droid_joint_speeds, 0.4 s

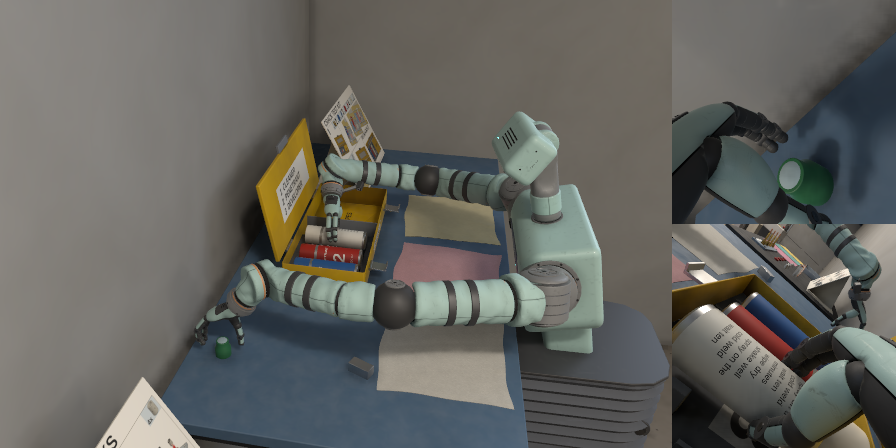R joints 75 53 -41 60 155 -106 -34, 601 -209 57, -13 26 -96, 2 97 26, 45, tips 13 12 104, 18 70 105, 3 70 105. L joints 99 46 -85 43 100 -59 45, 773 268 40, 0 0 -100, -100 -8 0, 71, tips 13 2 105, 18 -81 106, 3 -81 105. Torso joints 158. Base. Camera 353 1289 946, 14 -86 -49, -98 -17 2

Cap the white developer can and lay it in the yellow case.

[0.00, 0.00, 0.00, 0.00, 0.00, 0.00, 0.00, 0.62, 0.000, 0.000, 0.000, 0.000, 0.000, 0.000, 0.000, 0.000, 0.000, -0.01, 0.00, 0.00, 0.00, 0.00, 0.01, 0.00, 0.12, 0.000, 0.000, 0.000, 0.000, 0.000, 0.000, 0.000, 0.000, 0.000, 0.000, 0.000, 0.000, 0.000]
